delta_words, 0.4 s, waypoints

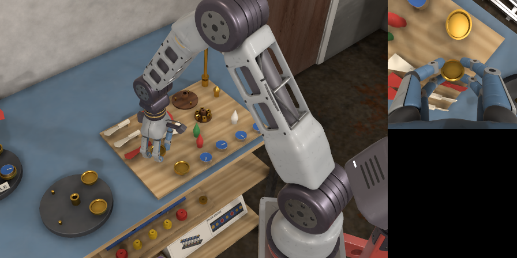R -102 1045 902, 0 100 -1, -37 -1 -93, 28, tips 19 -21 146, 18 23 146, -18 22 146, -18 -21 146. Camera 1906, 0 73 69, 100 0 0

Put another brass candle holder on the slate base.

R left 147 up 34 near 64 tipaway 0 close 15t500511496i500483494m500485495r500516494
